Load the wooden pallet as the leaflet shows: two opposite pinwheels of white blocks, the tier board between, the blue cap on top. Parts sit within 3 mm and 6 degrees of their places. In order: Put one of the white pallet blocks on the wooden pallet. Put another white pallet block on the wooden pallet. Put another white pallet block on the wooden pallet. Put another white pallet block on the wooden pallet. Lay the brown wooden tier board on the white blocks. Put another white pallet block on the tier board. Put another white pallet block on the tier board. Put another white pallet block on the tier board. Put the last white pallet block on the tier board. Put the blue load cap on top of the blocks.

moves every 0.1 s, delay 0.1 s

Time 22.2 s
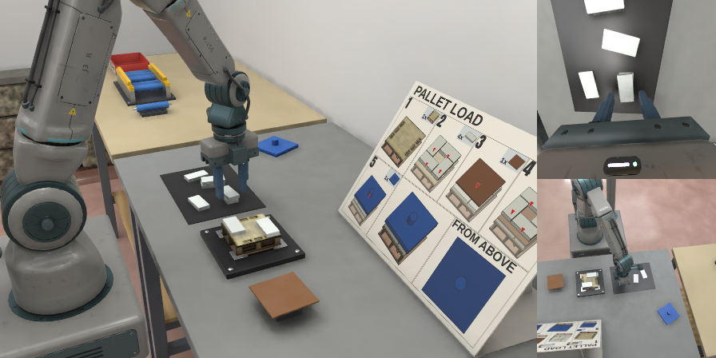C527 R478637495500600501584500554044e443515445

hold
hold
hold
R500500499500500500475
hold
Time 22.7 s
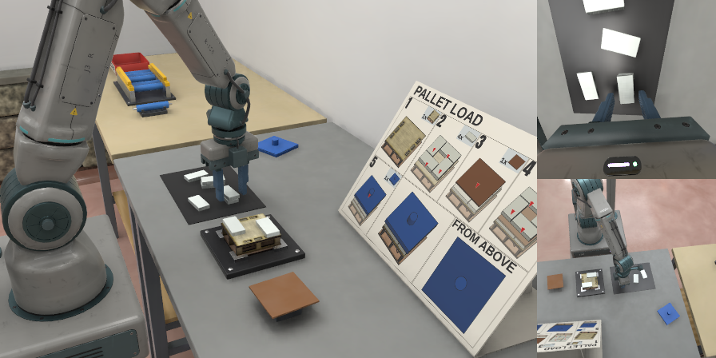C527 R478637495500600501584499554044e443515446

hold
hold
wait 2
R501493500500502500490
R501486499500506500500
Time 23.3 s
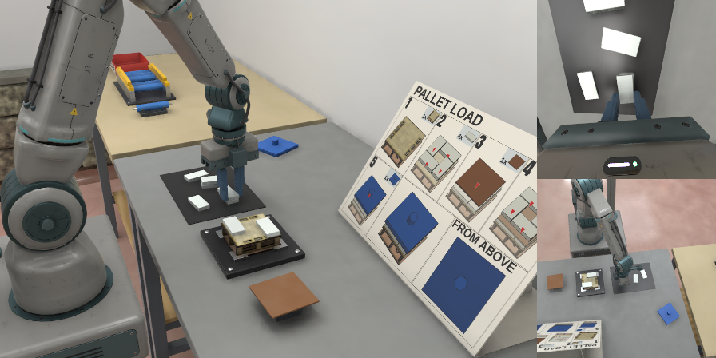C527 R478638495500600501584500554025e443515446

R501483497500511500500
R501484494499516500500
R502486492499518500500
R502487490500519500500
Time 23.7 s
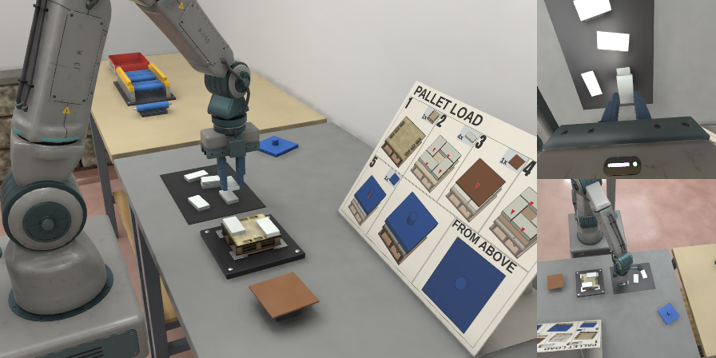C527 R478631494500600500592499540025e439513443

R503489488500519500500
R503490487500519500500
R503491486500518501500
R503491485500518501500
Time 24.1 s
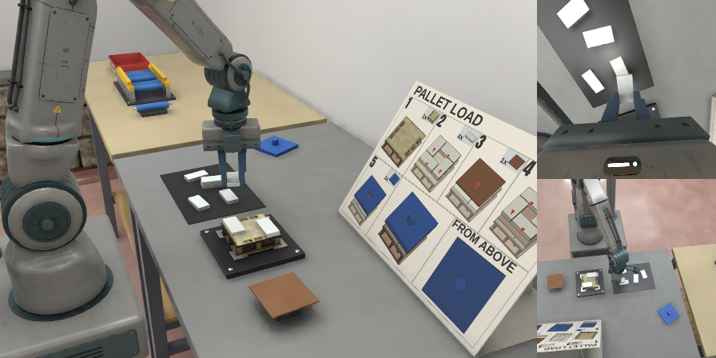C527 R479626488501600500600499510025e434511440

R504493485500519500500
R504494485499519500500
R504495484499519500500
R504496484500518500500
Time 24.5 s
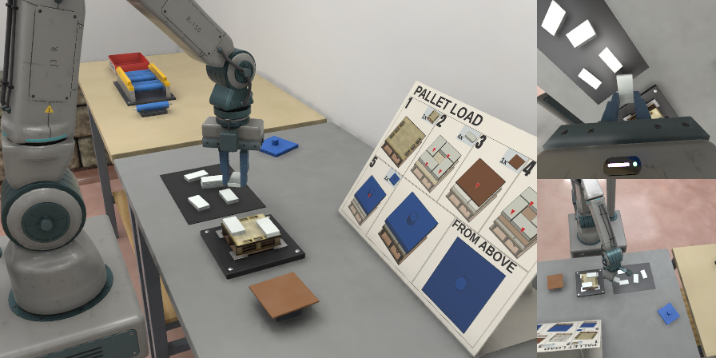C527 R481623482500600500598500482025e430510437

R504497484500518500500
R504498484500519500500
R504498484500519500500
R504499484500518500500
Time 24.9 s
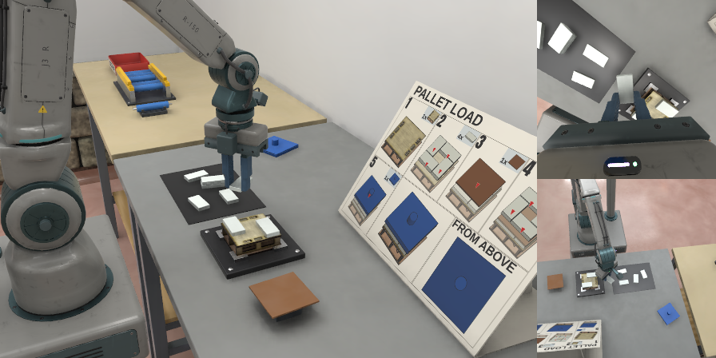C527 R482622476500600500591500459025e428509435

R504500483499518500500
R504501483499519500500
R503501484500519500500
R504502484500519500500
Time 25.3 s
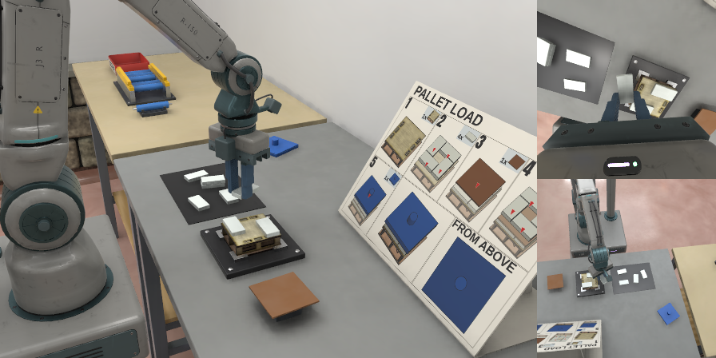C527 R484622468500600499574499433025e426509433

R504504484500518500500
R503506485500518500500
R503508487500518500500
R503509490500517500500
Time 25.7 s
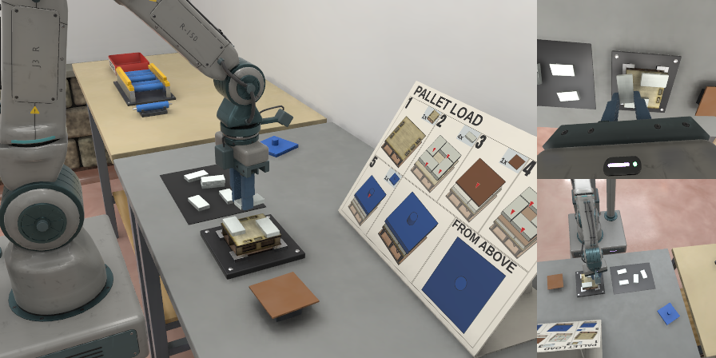C527 R486624462500600500553500415025e426509432

R502507494500510500500
R500504498
hold
R500500500500500500500
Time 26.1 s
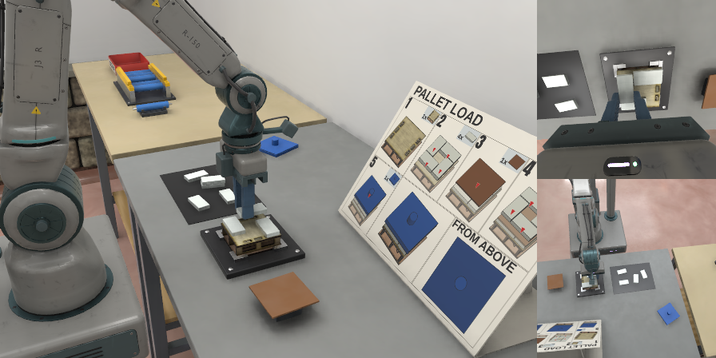C527 R486627459500600500542500409025e428509432

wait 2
R500502500
R500505501500501500500
R500507500
R500507500
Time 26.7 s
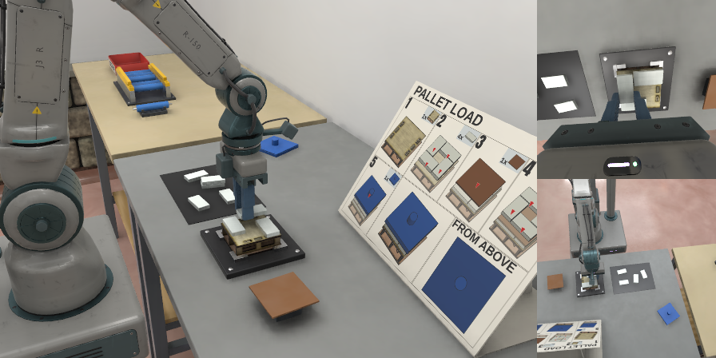C527 R486627460500600500542500409025e429509432

R500506500
R500505500
R500503500
R500502500
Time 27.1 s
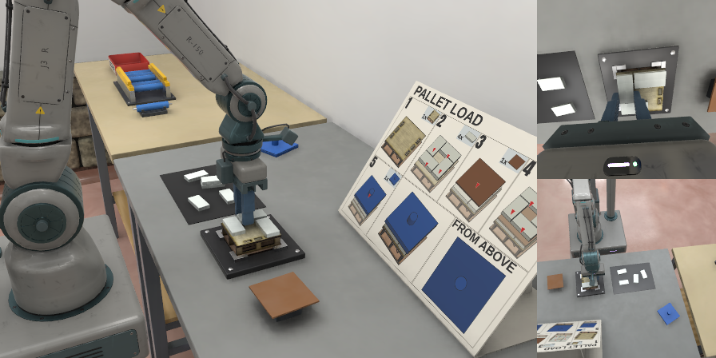C527 R486630460500600500541500409025e431510433

hold
hold
R500500500500500500519
hold
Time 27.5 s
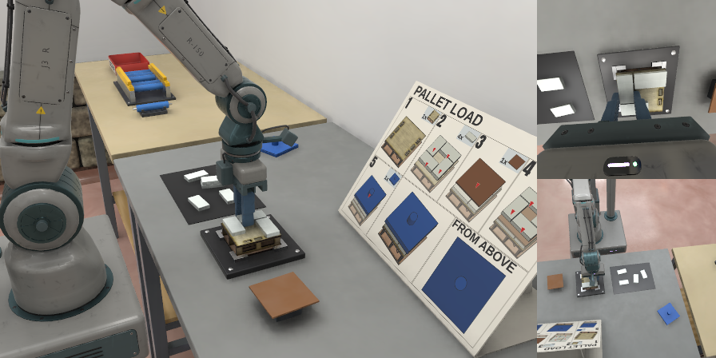C527 R486631460500600500541500409026e431510433

hold
hold
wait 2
R499492503
R498484508500501500500
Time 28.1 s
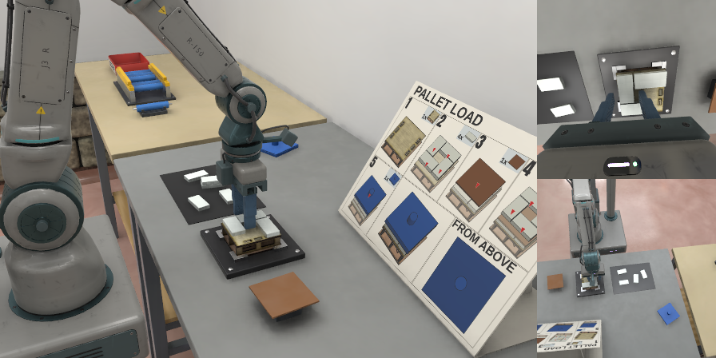C527 R486630460500600500541500409044e431510433

R493482523500502500500
R488486539500503501500
R485491548500504501500
R484495550500505500500
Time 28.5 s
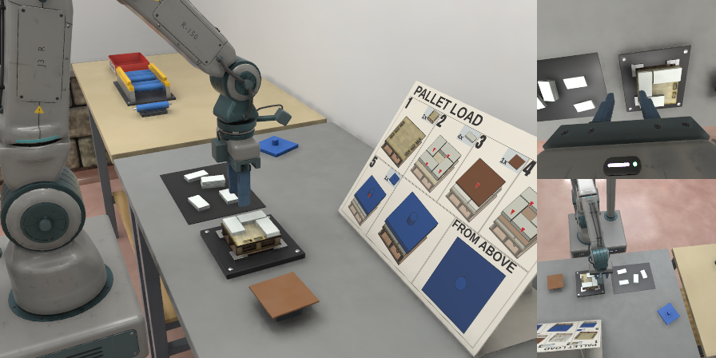C527 R483624471500600500538500408044e427509434

R484499550500505500500
R483502551500505500500
R484504551500505500500
R484506549501504500500
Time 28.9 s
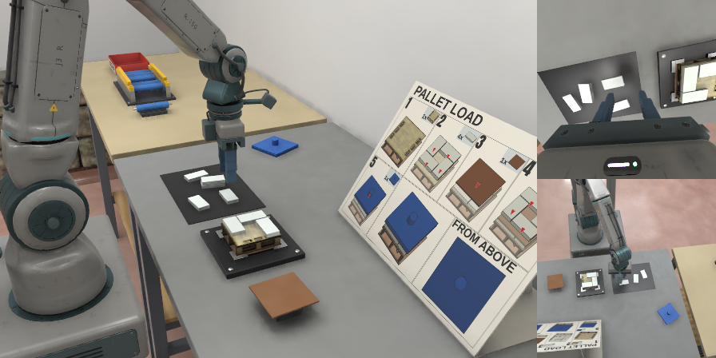C527 R476623493500600499531499405044e430510440

R485511545501504501500
R487514539501504501500
R492515527500503500500e514509518
R495514515500502500500
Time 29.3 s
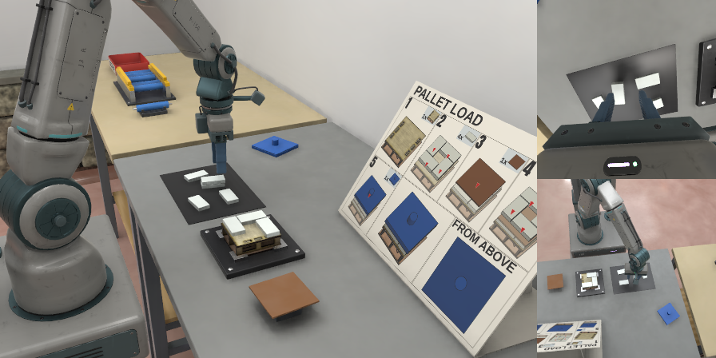C527 R470628511500600499525499403044e436514451

R498509506501501500500
hold
hold
hold
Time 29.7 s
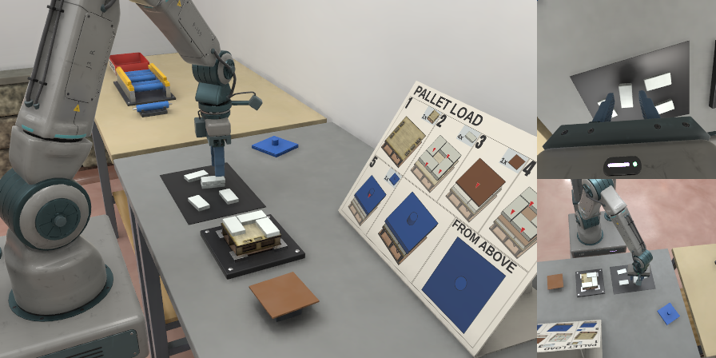C527 R469631513500600500524500403044e439516454

R501505501
R501511501
R501513501
R500512500
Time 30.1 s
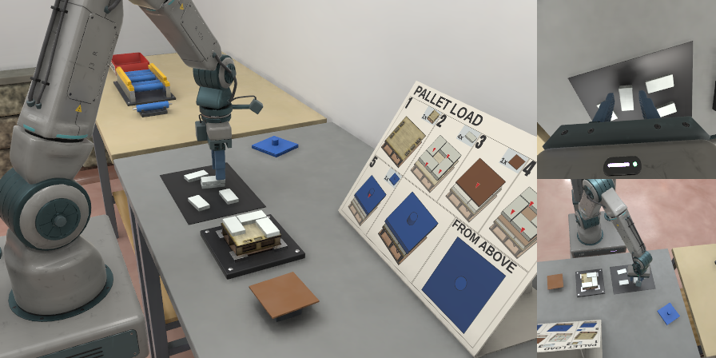C527 R469634514500600500524500403044e440517455

R500509500
R500505500
R500502500
hold
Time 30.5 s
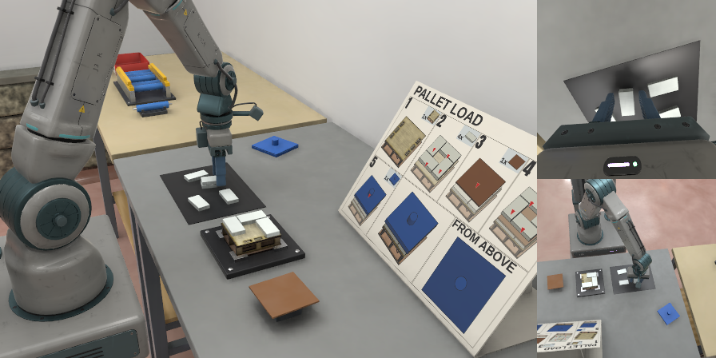C527 R469637514500600500524500403044e442518457

hold
hold
R500499500500500500475
hold
hold
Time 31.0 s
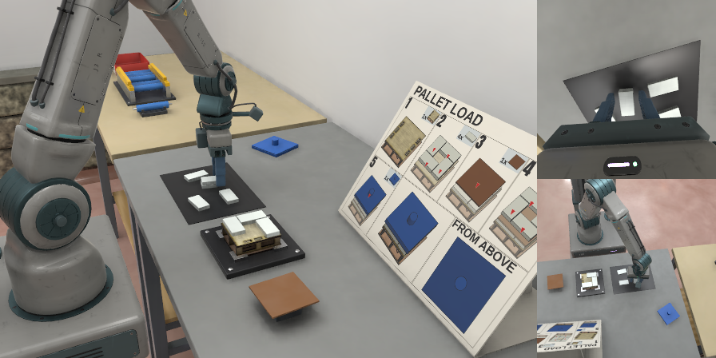C527 R469637514500600500524500403029e442518457

hold
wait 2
R501491497500500500490
R503481492500499500500
R507474479500498500500
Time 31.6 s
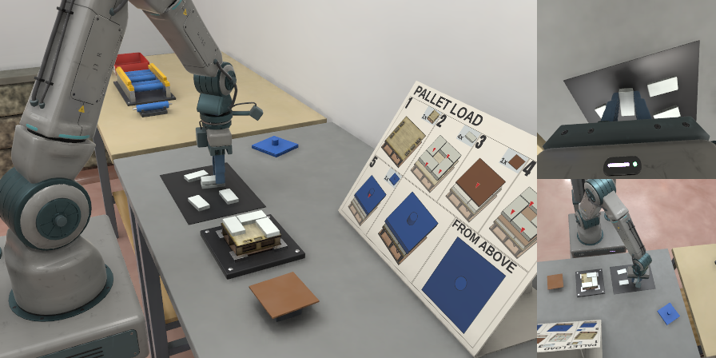C527 R469636514500600500524500403025e441518456

R512474466500497500500
R515478456500496500500
R516483452499496500500
R517488450499496500500
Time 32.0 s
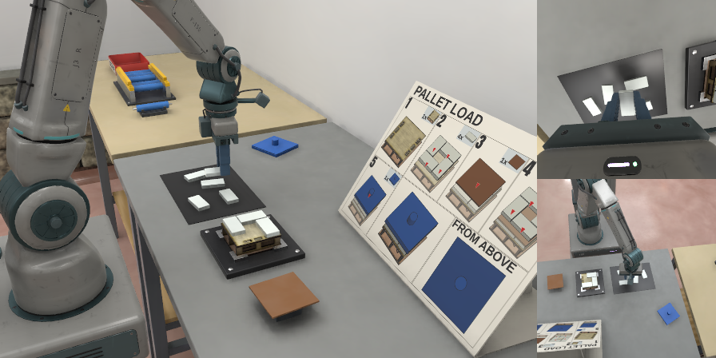C527 R474626501500600500528500404025e435512445

R517492450500496500500
R517495449500496500500
R517496449499496500500
R518499449499496500500
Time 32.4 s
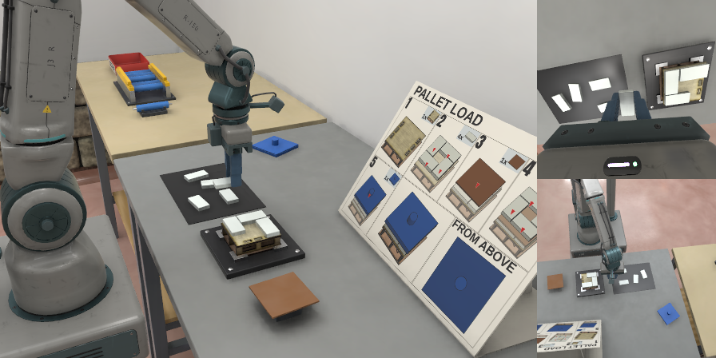C527 R481622480500600500534500406025e428509435

R518501449499496500500
R517504450499496500500
R515506454500496499500
R512509465
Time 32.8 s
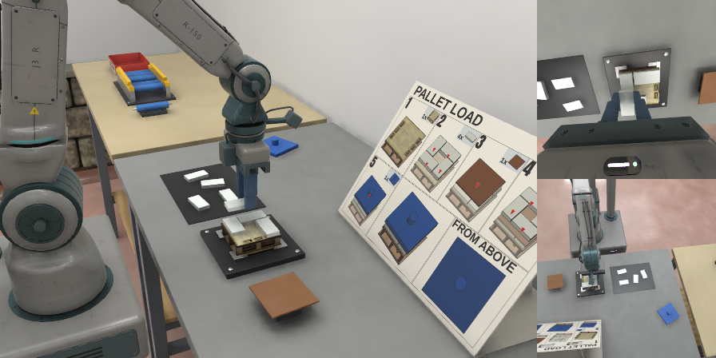C527 R488622458500600500540500408025e427509431

R508510477499498500500
R504508489499499500500
hold
R500501500
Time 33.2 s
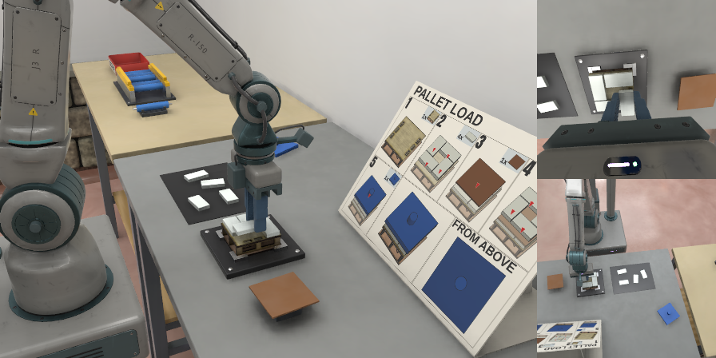C527 R492626447500600500543500410025e430509430

R500500501
hold
hold
R500502500
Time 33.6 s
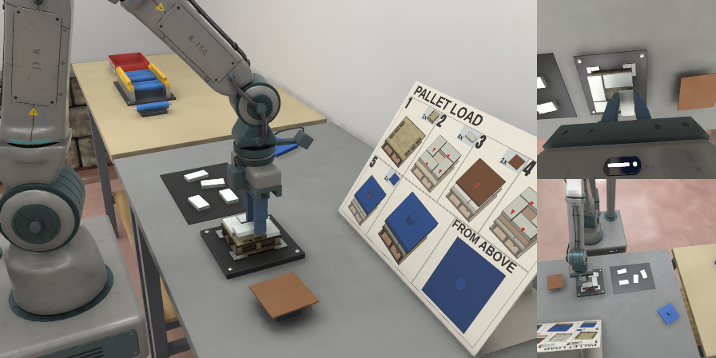C527 R492626447500600500542500409025e430509430

R501505501
R501507500
R500507500
R499506500
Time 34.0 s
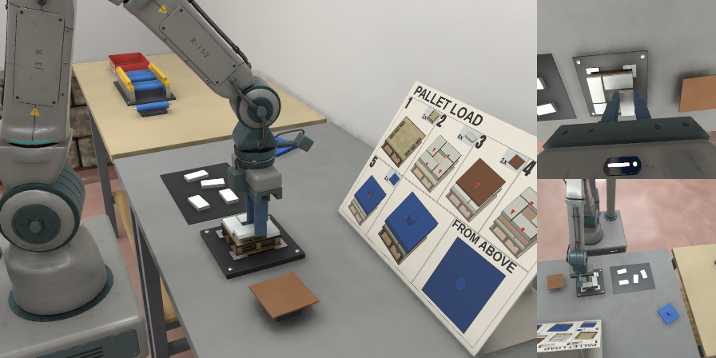C527 R492628447500600500542500409025e431510430

R500505500
R500503500
R500502500
hold
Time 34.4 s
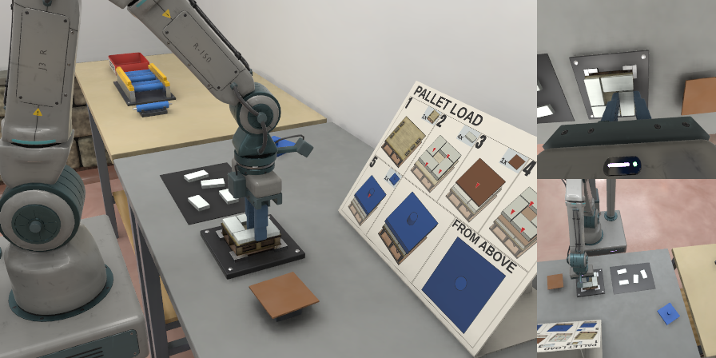C527 R492630447500600500542500409025e433510431

hold
hold
R500500500500500500519
hold
hold
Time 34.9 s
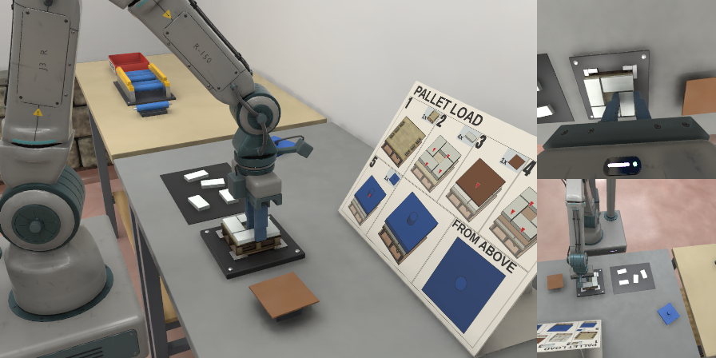C527 R492630448500600500542500409033e433510431

hold
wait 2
R501490496
R503481490
R507478473500499500500
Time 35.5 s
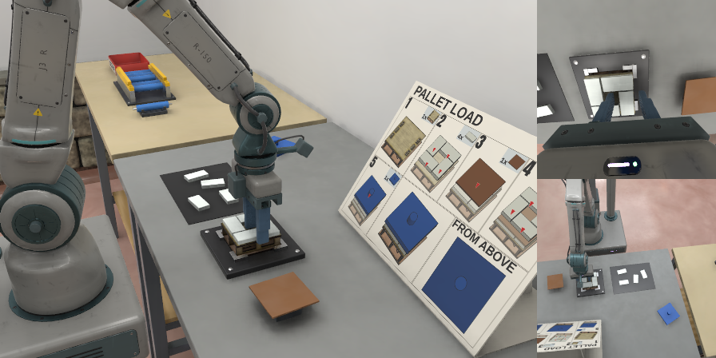C527 R492630447500600500542500409044e432510430

R512483457500498500500
R515490447500498500500
R515497445
R515503448499499500500
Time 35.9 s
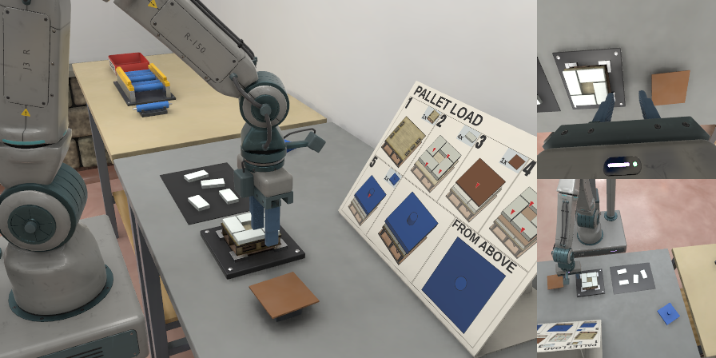C527 R497622431500600500544500410044e429509427

R514507453499498500500
R510511465
R506513478
R502509490
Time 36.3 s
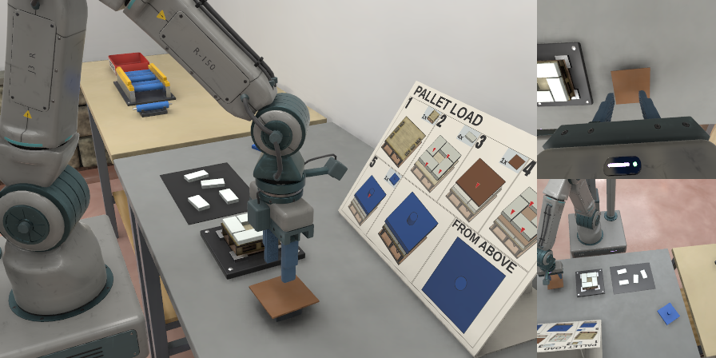C527 R503624412500600500546500411044e436511423

hold
hold
hold
R501502502500500500540
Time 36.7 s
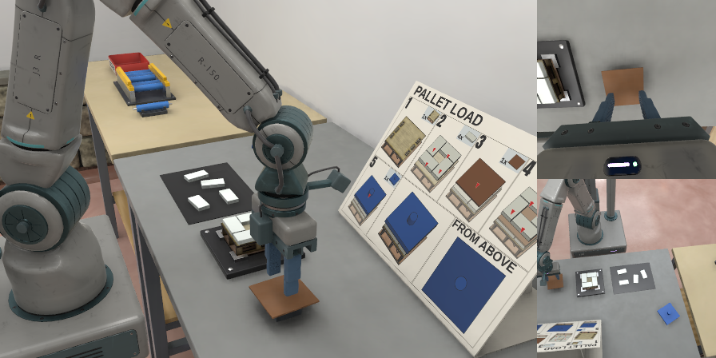C527 R503627410500600499546499411044e438511423

R502504504500500500540
R502507505500500500540
R501510504500500500518
R500511502
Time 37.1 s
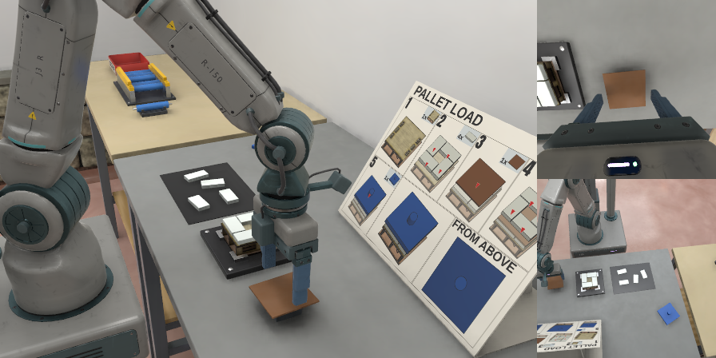C527 R504628411500600499546499411098e440512423

R500511500
R500508500
R501505500
R500502500
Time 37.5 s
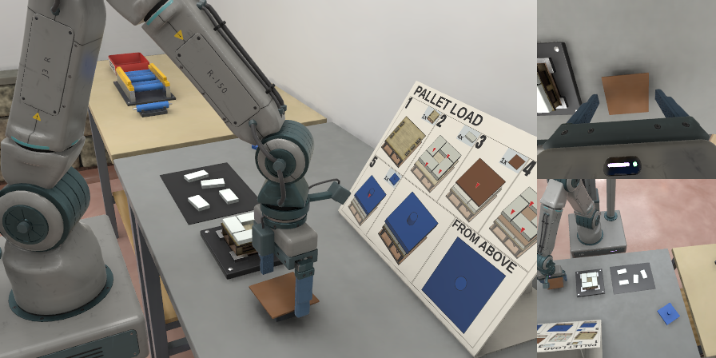C527 R504633411500600499546500411102e443513423

hold
hold
R500500500
R500500500500500500471
hold
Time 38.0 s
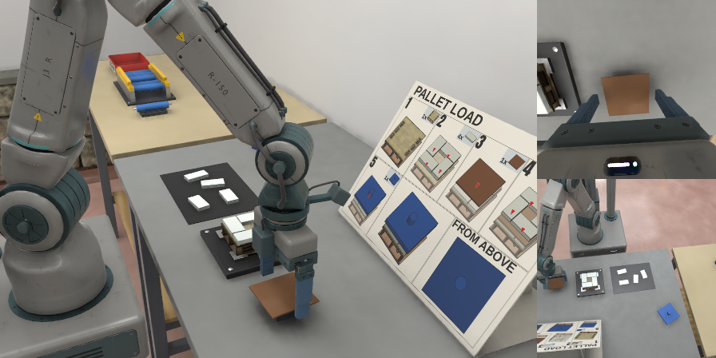C527 R504633411500600499546499411102e443513423

R500500500
hold
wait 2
R499491502500500500490
R498482506
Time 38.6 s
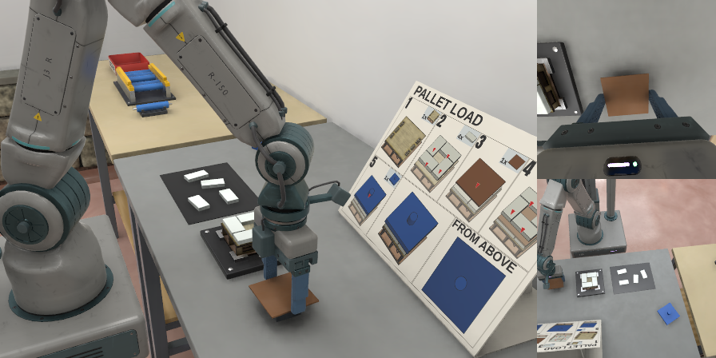C527 R504633411500600499546499411079e443513423

R494476519
R490476533500501500500
R486480543500502500500
R484487547
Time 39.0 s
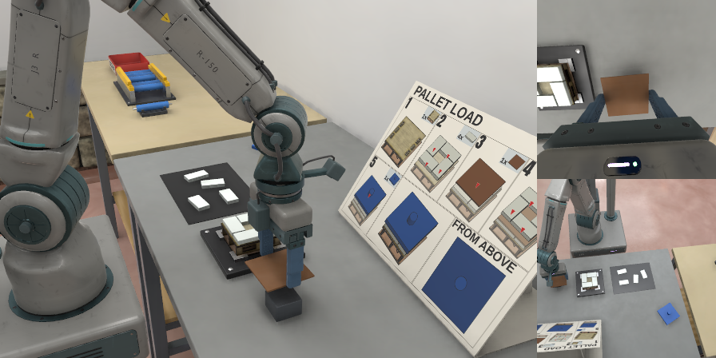C527 R501624419500600499546499411079e434510425

R484494548501501501500
R484498548501501501500
R484502547501502500500
R486506544
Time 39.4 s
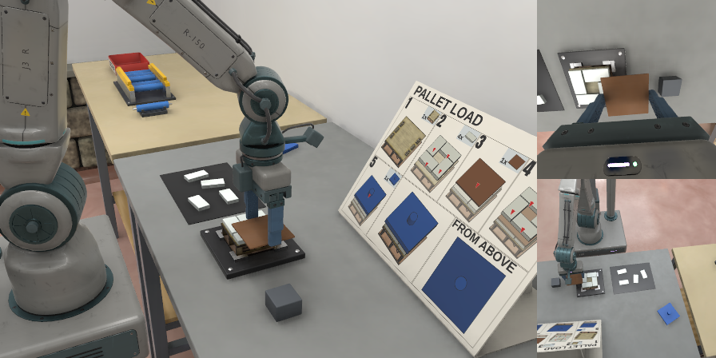C527 R494621439500600499544499410079e427509428

R489510532
R493512520500501501500
R497508509
R500504503
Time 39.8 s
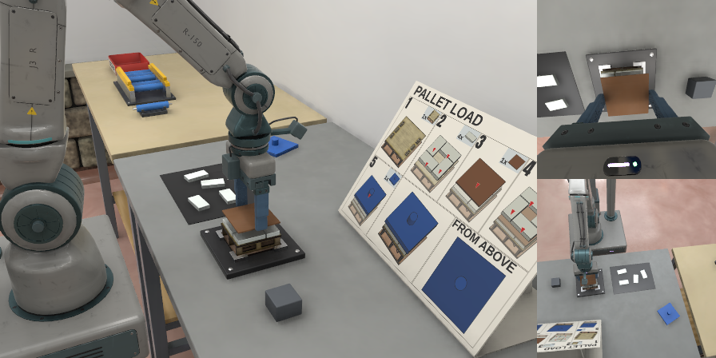C527 R490624452500600499542499409079e427509430

R500501500
hold
hold
R500502500
R500504500
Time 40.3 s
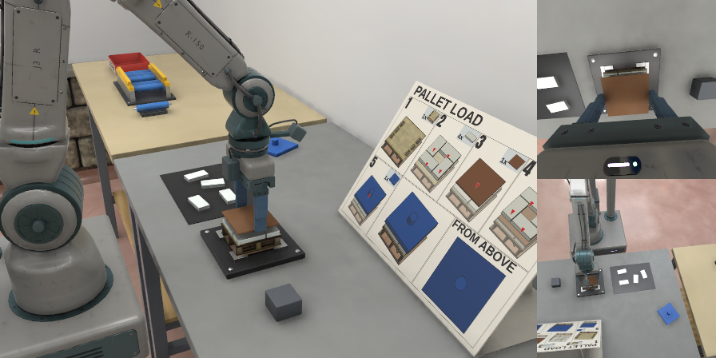C527 R489626454500600499542500409079e428509431

R500505500
R500505499
R500505499
R500504500
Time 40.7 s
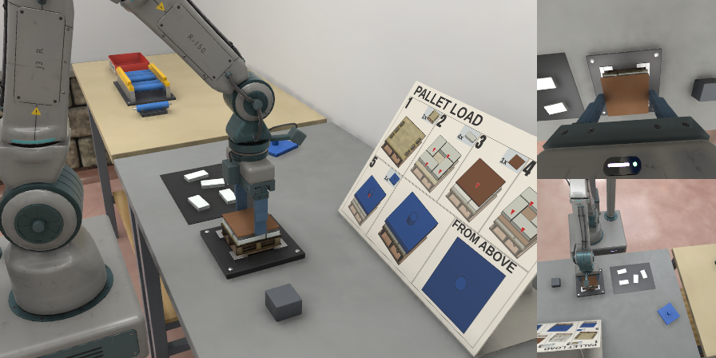C527 R489627454500600499542500409079e430509431

R500502500
R500501500
hold
hold
R500500500500500500515
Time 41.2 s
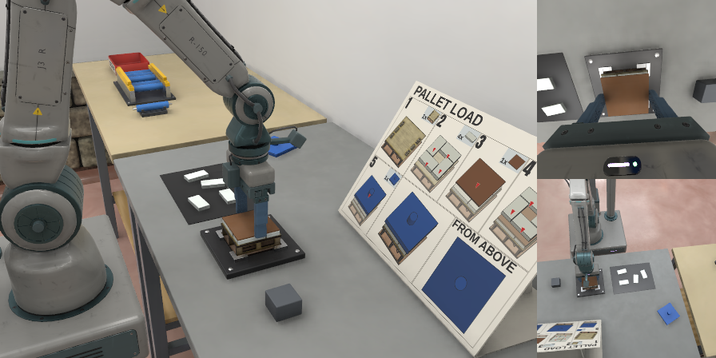C527 R489629454500600499542499409079e431510432

hold
hold
hold
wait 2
R499492502
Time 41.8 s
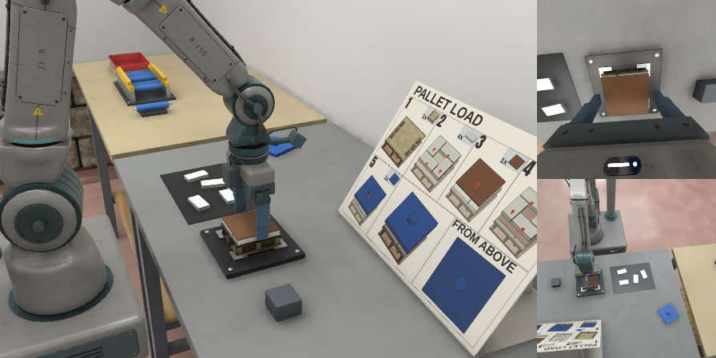C527 R489629454500600499542499409094e431510432

R498485508
R492483523500502500500
R488486537500503500500
R485491546500504500500
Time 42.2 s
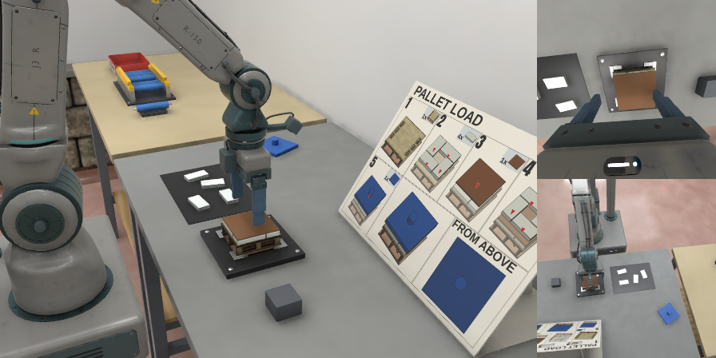C527 R487623460500600499540499408094e427509431

R484495548500504500500
R484499549501504500500
R484501549501504501500
R484503549501504501500
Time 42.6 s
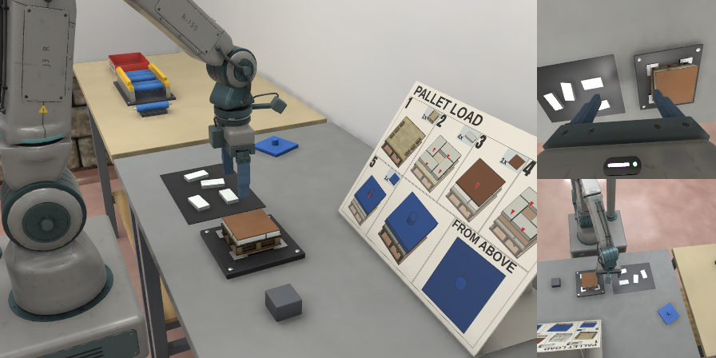C527 R480621480500600499535499406094e427509435

R484506549500504500500
R483509548500504500500
R484512546500504500500
R486516541501504500500
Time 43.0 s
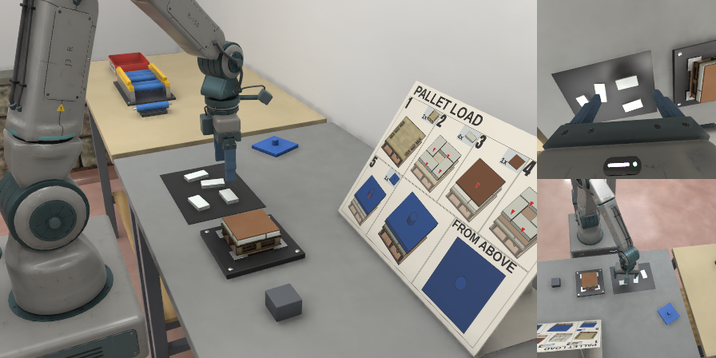C527 R474624501500600499529499404094e433512444

R489519534501503500500
R493519522501502500500
R496516511
R499509504
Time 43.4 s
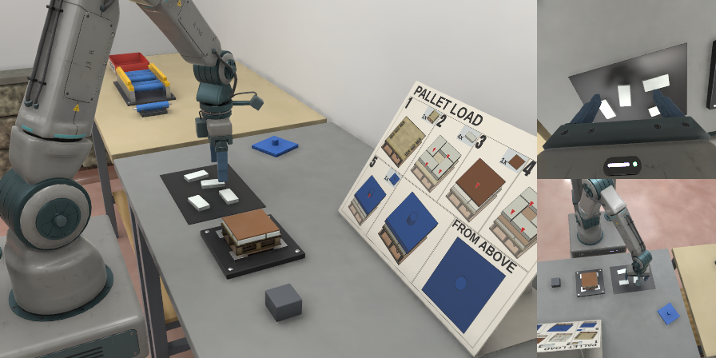C527 R469632513500600499525499403094e439516454

R500503501500501500500
R500500500
R500500500500500500500
R500500500500500500460
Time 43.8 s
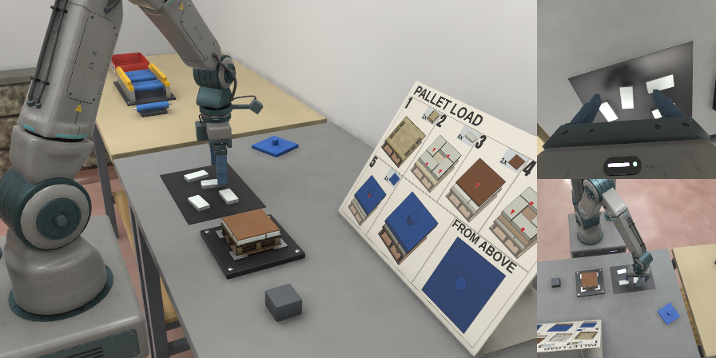C527 R469633514500600499524499403094e440517456

R500501500500500500460
R500503500500501500465
R499507499
R499510499500501500500
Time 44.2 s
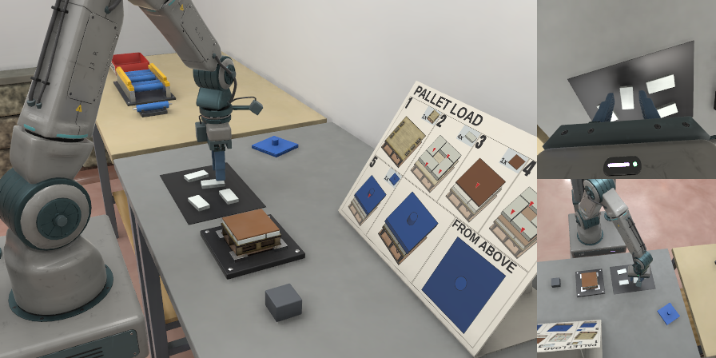C527 R469634514500600499523499403044e440517456

R500511500500501500500
R500510500
R500507500
R500505500
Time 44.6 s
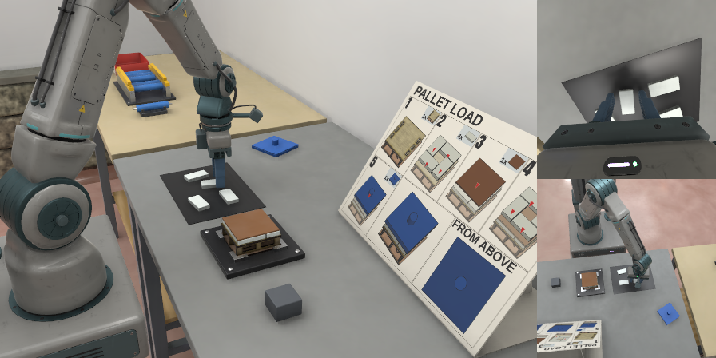C527 R469639514500600499522499402044e442519458

hold
hold
hold
R500500499500500500475
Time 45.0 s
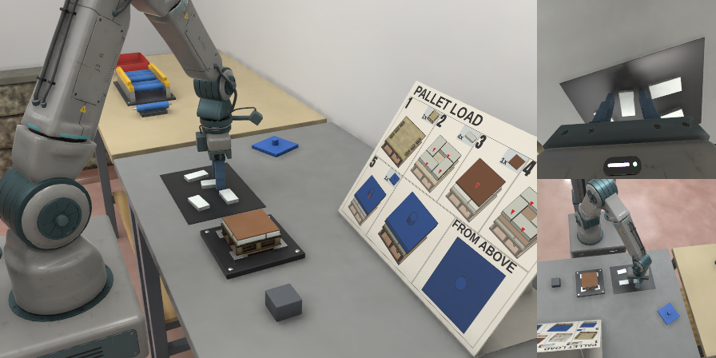C527 R469640514500600499522499402044e442519459

hold
R500500500
hold
hold
R500500500500500500490
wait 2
R501489498
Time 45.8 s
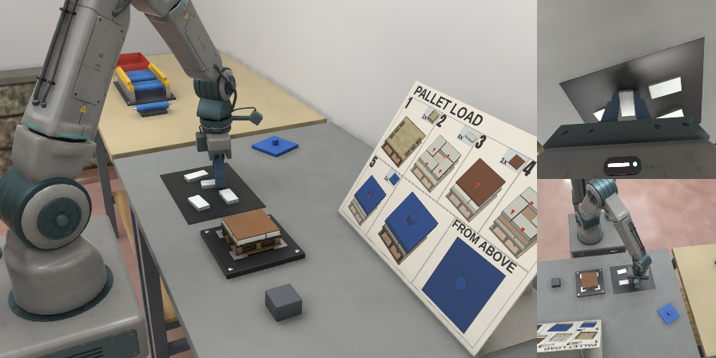C527 R469640514500600499522499402025e442519459

R502478494500499500500
R505469483500497500500
R509466471500496500500
R513468461500495500500
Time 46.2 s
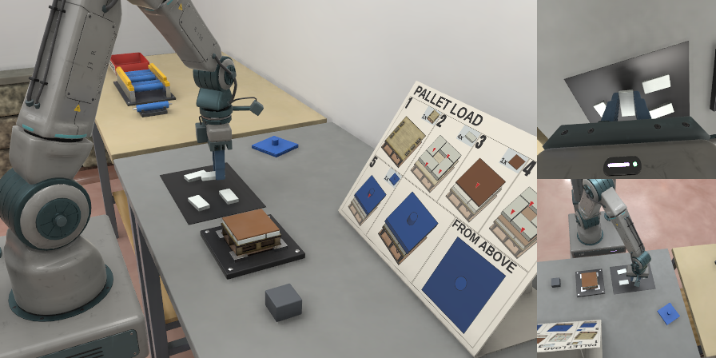C527 R470632511500600499524499403025e439516453

R514475455500495500500
R516483451500495500500
R516488449500495500500
R517492448499495500500
